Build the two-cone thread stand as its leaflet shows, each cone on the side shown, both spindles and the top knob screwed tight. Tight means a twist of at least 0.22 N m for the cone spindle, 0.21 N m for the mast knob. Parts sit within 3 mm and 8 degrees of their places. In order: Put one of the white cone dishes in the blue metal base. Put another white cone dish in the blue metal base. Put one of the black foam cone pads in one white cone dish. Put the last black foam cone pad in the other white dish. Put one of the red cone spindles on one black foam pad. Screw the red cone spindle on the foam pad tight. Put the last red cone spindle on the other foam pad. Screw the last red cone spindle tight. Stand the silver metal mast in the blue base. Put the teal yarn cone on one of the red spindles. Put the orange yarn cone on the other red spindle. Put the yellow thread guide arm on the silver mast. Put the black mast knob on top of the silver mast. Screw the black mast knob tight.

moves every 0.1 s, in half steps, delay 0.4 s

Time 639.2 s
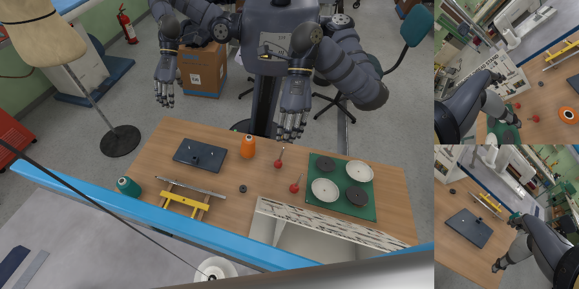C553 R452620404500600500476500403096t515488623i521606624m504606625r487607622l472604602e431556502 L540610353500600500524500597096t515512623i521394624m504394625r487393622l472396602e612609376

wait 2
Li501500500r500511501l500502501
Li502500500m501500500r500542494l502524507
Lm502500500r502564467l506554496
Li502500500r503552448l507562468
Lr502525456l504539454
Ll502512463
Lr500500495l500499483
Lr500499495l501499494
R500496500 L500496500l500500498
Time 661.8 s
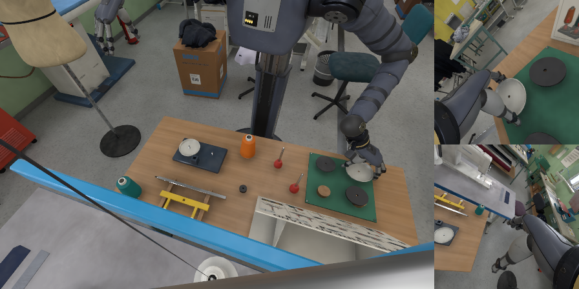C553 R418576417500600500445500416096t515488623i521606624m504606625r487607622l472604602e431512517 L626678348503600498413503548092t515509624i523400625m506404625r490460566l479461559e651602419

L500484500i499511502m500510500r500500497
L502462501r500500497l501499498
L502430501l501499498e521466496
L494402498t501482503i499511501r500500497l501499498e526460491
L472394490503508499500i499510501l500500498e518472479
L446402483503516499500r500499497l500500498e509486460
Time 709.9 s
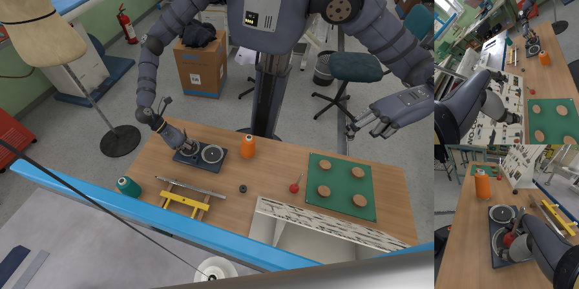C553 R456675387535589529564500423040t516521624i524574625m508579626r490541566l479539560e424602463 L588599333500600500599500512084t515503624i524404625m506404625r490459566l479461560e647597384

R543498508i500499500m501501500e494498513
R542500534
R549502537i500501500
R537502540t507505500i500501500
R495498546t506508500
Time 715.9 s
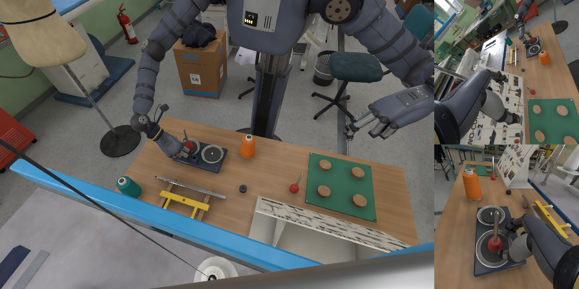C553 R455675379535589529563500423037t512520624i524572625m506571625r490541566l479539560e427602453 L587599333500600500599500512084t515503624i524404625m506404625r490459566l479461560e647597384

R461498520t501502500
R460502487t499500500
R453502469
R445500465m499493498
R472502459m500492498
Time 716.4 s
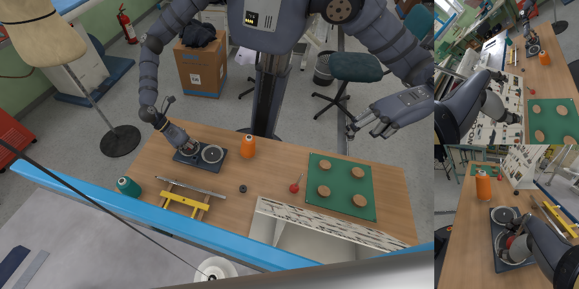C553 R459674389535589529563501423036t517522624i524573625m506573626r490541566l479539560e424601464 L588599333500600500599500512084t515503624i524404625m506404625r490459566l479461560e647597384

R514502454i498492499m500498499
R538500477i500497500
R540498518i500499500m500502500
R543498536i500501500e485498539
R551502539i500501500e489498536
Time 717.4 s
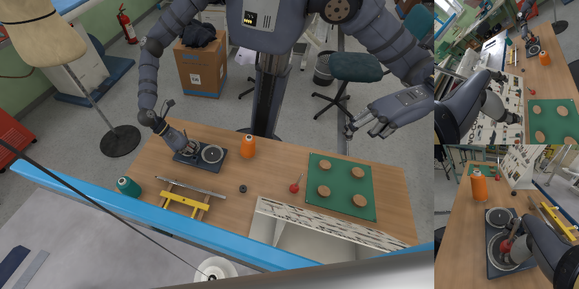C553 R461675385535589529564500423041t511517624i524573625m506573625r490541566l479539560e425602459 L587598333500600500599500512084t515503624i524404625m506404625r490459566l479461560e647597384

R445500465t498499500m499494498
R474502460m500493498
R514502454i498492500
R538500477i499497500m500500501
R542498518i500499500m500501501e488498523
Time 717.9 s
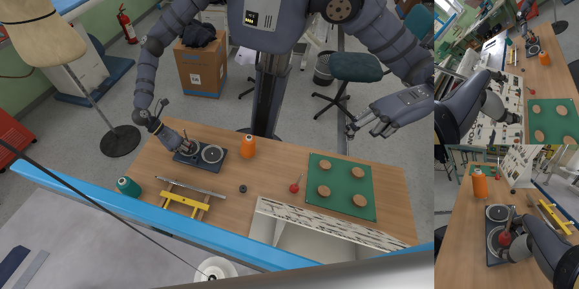C553 R453675385536589529564500423042t516521625i525579626m506576626r490541566l479539560e425602460 L588599333500600500599500512084t515503624i524404625m506404625r490459566l479461560e647597384

R543498536i500501500
R551502539
R533506549t514502501m500502500
R493500551t514508500
R462500523t504503500
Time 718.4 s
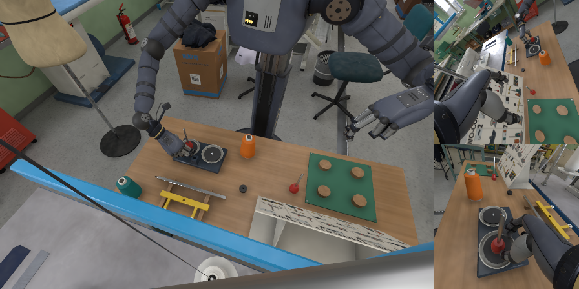C553 R456674380534590528563500423037t505520623i523572625m506572626r490541566l479539560e426602455 L587599332500600500599500512084t515503624i524404625m506404625r490459566l479461560e647597384

R458502486t499500500
R451502468
R445500465m499493498
R474500460t499500500i499496499m499493498
R514500454t499500500i498492499m500498500
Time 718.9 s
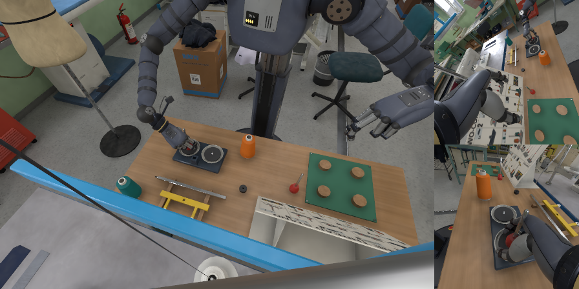C553 R457675389535589530564501423038t518521624i523573626m507577626r490541566l479539560e424601464 L588599333499600500599500512084t515503624i524404625m506404625r490459566l479461560e647597384

R538500477
R540500518i500499500m500501500e490498524
R543500536i501501500m500501500
R551502538m500501500
R535506535t514500502i500501500
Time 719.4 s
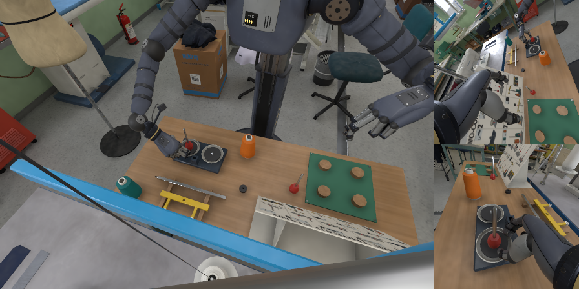C553 R453675378536589529563500423036t515521624i523572625m506572625r490541566l479539560e427602453 L587599333500600500599500512084t515503624i524404625m506404625r490459566l479461560e647597384

R501502522t518507501
R474496504495500507500t507505500
R473496493487500514500t500501500
R482498490488500512500t497500500
hold
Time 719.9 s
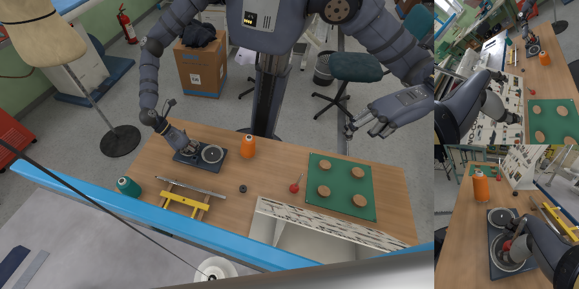C553 R461675385535589529564500423039t514519625i524573625m506573625r490541566l479539560e425602460 L587599333500600500599500512084t515503624i524404625m506404625r490459566l479461560e647597384

R500498500
hold
hold
hold
hold
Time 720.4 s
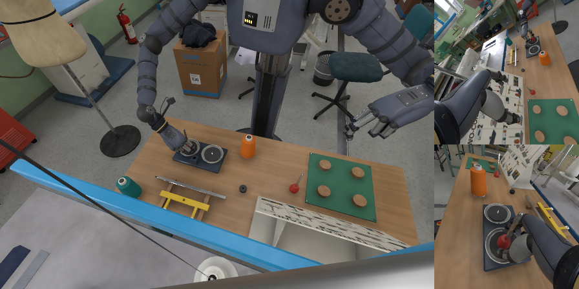C553 R456674384528593523564500423037t516521624i524573625m506573625r490541566l479539560e423601463 L587599333500600500599500512084t515503624i524404625m506404625r490459566l479461560e647597384

hold
R500502500t500505500i500496500m500495500
hold
R500502500i500496500m500495500
Rt500499500i500496500m500495500
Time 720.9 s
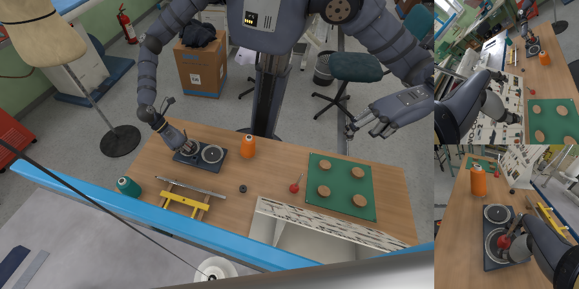C553 R456674384528593523564500423037t515521624i524573625m506573625r490541566l479539560e423601463 L587599333500600500599500512084t515503624i524404625m506404625r490459566l479461560e647597384

Ri500496500m500499500
Rt500506499i500498500m500498499
Rt501520495i499494498m500493497r500500498l500501498
Rt502531490i498489496m500487495r500500497l501500497
Rt502524493i499490497m500490496
R500500500500502500500i499489497m499489496r500500497l501500497
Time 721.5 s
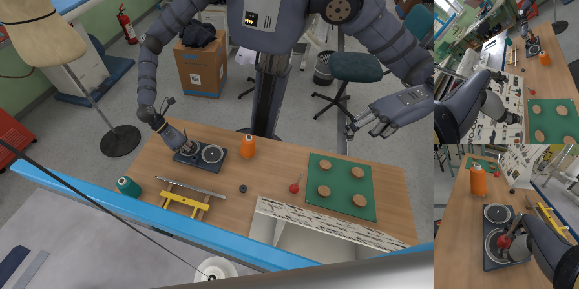C553 R456675384528593523564500423030t515522625i524568625m506568626r490541566l479539560e423601463 L587599333500600500599500512084t515503624i524404625m506404625r490459566l479461560e647597384

R500498500500508500500t502523493r500500497
R500498500500514500500t502524492m499488496l500500498
R500500500500522500500t503526492i498488497r500500497l500500498
R499498502500530500500t505529490i498487496m500486495l500500498
R497500501500534500500t506532489i498486496m500484494r500501497l500501498e489488530
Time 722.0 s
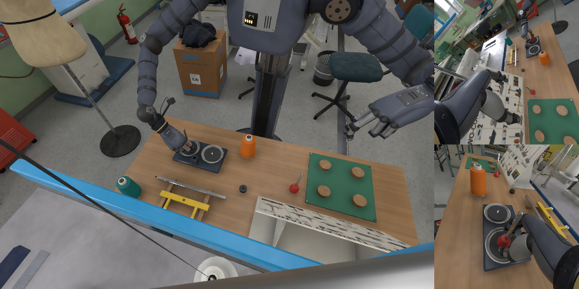C553 R456675384528593522563500422026t515526624i524567625m506567625r490541563l479539556e423601463 L587599333500600500599500512084t515503624i524404625m506404625r490459566l479461560e647597384

R498502499502534501500m500483493l500501498
R498500499501532503500t509531489r500501498
R497500501499532502500
R497502501500532500500t511531488r500501499l500501499
R497502501500530500500
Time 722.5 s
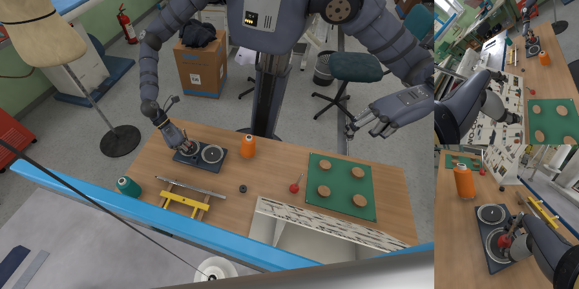C553 R456675385533593516544500410025t511527624i525566625m507568626r490541559l479539553e421600470 L587599333500600500599500512084t515503624i524404625m506404625r490459566l479461560e647597384

R498500499500528500500t512531488r499501499
R498500499500528500500
R498502499500528500500t514531488i496486495m497482492r499501499l500501500
R500500500500526500500
R500500500500526500500
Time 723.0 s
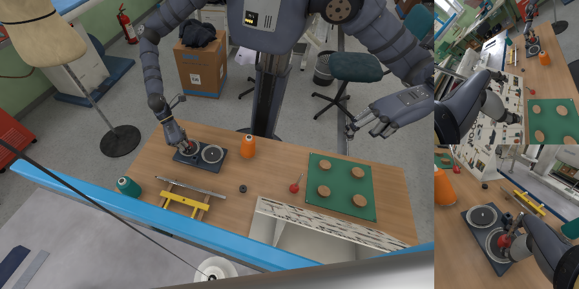C553 R456675385535593506517500401025t511527624i525566625m508568626r490542556l478541551e420597476 L588599333500600500599500512084t515503624i524404625m506404625r490459566l479461560e647597384

R498502499500524500500
R498502499500524500500t516532487
R498502499500522500500
R496502498500516500500
Rt517532487
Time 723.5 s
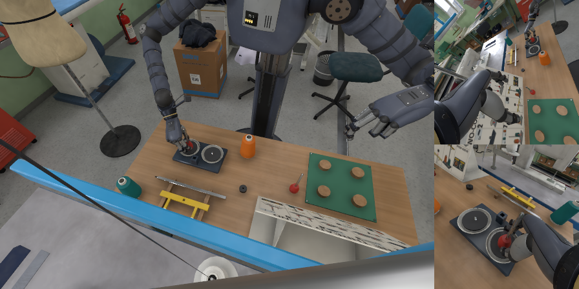C553 R456675385536593498493500400025t510527624i524566625m505568626r489543556l478542551e421599481 L587599333500600500599500512084t515503624i524404625m506404625r490459566l479461560e647597384

hold
hold
Rt518532487
hold
hold
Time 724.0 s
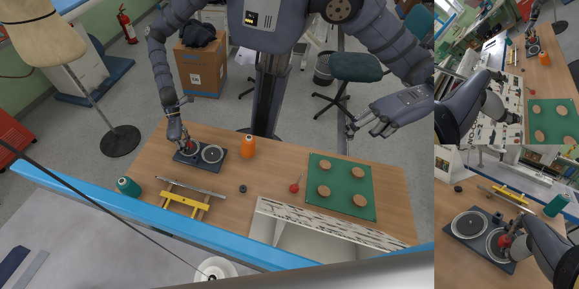C553 R456675385536593492480500402025t510527624i524566625m505568626r489543556l478542551e423603485 L588599333500600500599500512084t515503624i524404625m506404625r490459566l479461560e647597384

R499500497502502501500t510517496i498492498m500491497
Rt499500500i500499500m500500501
Rt500499500i500502500m500501500
R498502499t500498500i500503500m500503500
Rt501498500i500504500m500504500
Rt503493500i500507500m500507500r500499502l500499501
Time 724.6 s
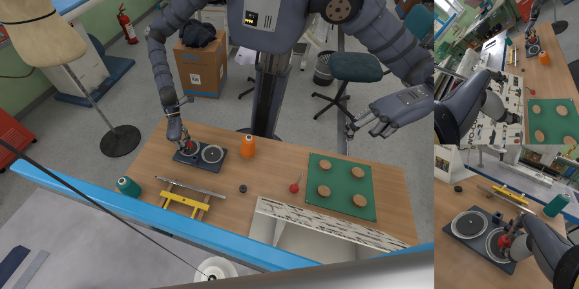C553 R456674385535593493480500402025t511527624i524566625m505568626r489543556l478542551e423602485 L588599333500600500599500512084t515503624i524404625m506404625r490459566l479461560e647597384

Rt504493500m500505499r501497503l501498505
Rt504496500m501503499r500498506l500499503
Rt503500500r500499504l501498505
Rl501499504
R500496500r500500502 L497500501t500495500i500505500m500504500
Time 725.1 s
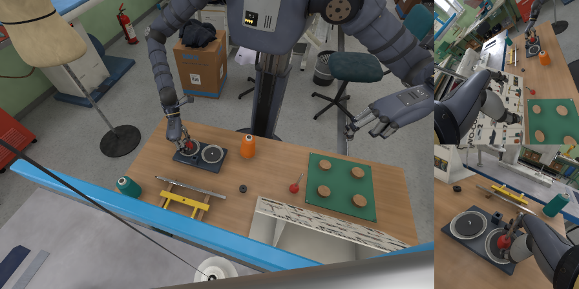C553 R456675384535593493479500402035t510521624i524571625m505572626r489543556l478542551e424603485 L587599333500600500599500512084t515503624i524404625m506404625r490459566l479461560e647597384

R500482500r500500502 L485506500t500487500i500513500m500512500
R500462500r500500502l500500502 L472516499504498500500t500487500m500512500
R500430500r500500502 L461548499514494502500t500488500i500512500m500512500
R500400500r500500502 L453580497524490504500t500498500i500501500m500501500
R500382500r500500502e470448509 L450600496530488506500t500494500i499504500m500503499r500500498l500500499
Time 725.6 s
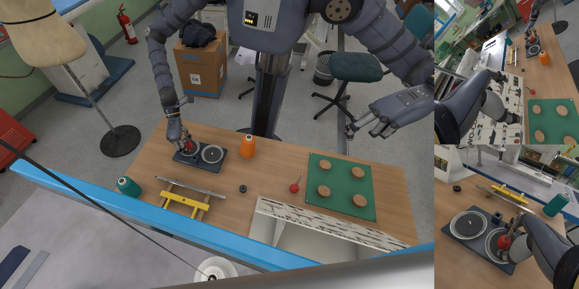C553 R456674384535593493479500402042t515518624i524575625m506575625r490540562l479539558e424603485 L587599333500600500599500512083t515502624i524405625m506404625r490459566l479461560e647597384

R497378503500498500500 L448608495530488506500t500497500i500504500m500505500r500501500l501500500
R475402517501488507500 L447610497528488506500t500496500i500505500m500505500
R450432535503478512500 L446606498525488507500t499500500i500501500m500500501r500500501
R437462545503472514500 L454594500521490507500t500494500i500503500m500502500r500499499l500500499
R436482546502470516500 L467576501515492505500t500499500i500501500r500499500l500499500
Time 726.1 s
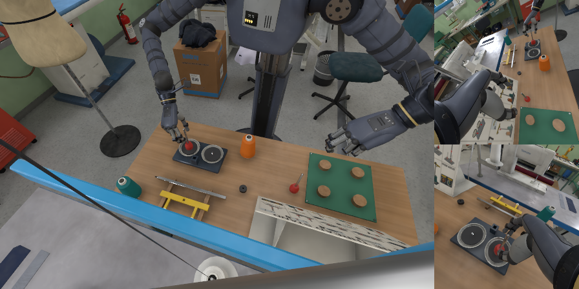C553 R456653384535593492478500402042t515518624i524575625m506575625r490540565l478539560e418594487 L576615333497598517598500518056t515488624i524418625m506417625r490459566l478461560e645599383

R436494546501472518500 L481554498t500496500i500503500m500504499r500500499
R439498545499472517500 L494532499501498503500t500501500i500499500m500501500r500500501l500500501
R440500544497472516500 L500514500t500501500
R440502544497474516500 L500504500500500500500m500499500
R439508545497474516500
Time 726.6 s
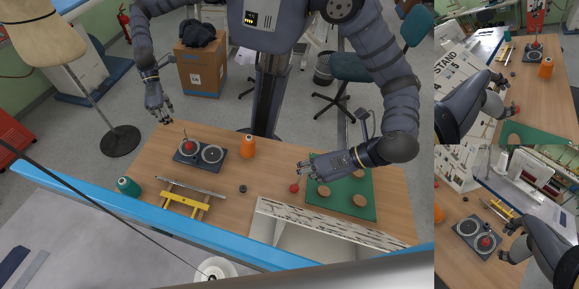C553 R443636394524597500498500400042t515518624i524575625m506575625r490540566l478539560e413578496 L563641333490592539596499527045t515482624i524424625m506422625r490459566l479461559e636609383

R442512543498474514500
R452520536499478513500 L500500500
R464526528498484510500
R479528517497490507500
R488526508498494504500
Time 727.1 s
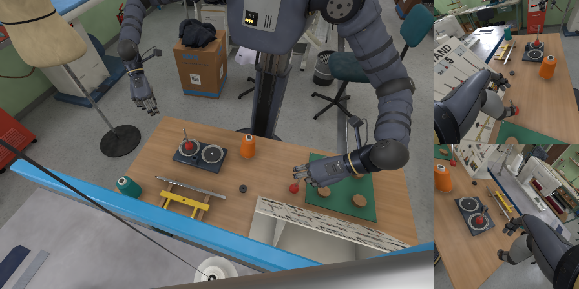C553 R425636406508600501524499403042t515518624i524575625m506575625r490540566l478539560e414570505 L562646333489591539596500528046t515483624i524423625m506423625r490460567l479461560e635610383

R497516503
hold
hold
hold
hold
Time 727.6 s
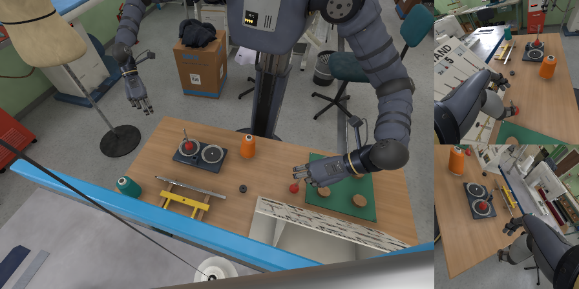C553 R416643413500600500537500407042t515518624i524575625m506575625r490540566l478539560e415569508 L562646333489591539596500528046t515483624i524423625m506423625r490460567l479461560e635610383

L500532500
L500566500
R500500500 L500580500
L500582500
L500584500
L500580500
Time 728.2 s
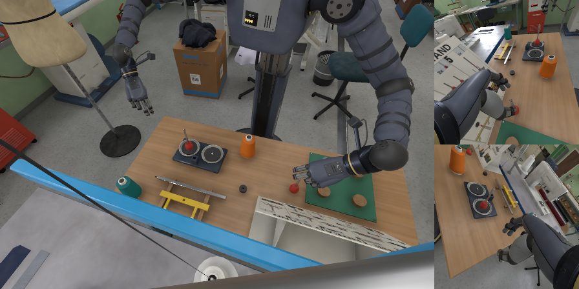C553 R416644413500600500537500407042t515518624i524575625m506575625r490540566l478539560e415569508 L562649333489591539596500528046t515483624i524423625m506423625r490460567l479461560e634611384

L500570500
L500560500t500496500i500504500m500504500
L500544500t500495500i500505500
L500528500t500495500i500505500m500505500
L500512500t500496500i500505500m500504500
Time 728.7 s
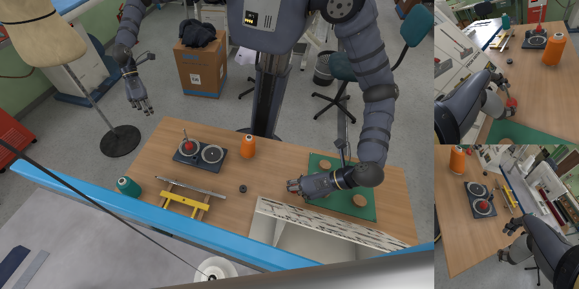C553 R416644413500600500537500407042t515518624i524575625m506575625r490540566l478539560e415569508 L562671333489591540596500528046t515483624i524423625m506423625r490460567l479461560e628617386

Lt500496500i500505500m500504500
Lt500496500i500505500m500504500
Lt500496500i500505500m500504500
Lt500501500i500501500m500504500
Lt500501500m500504501
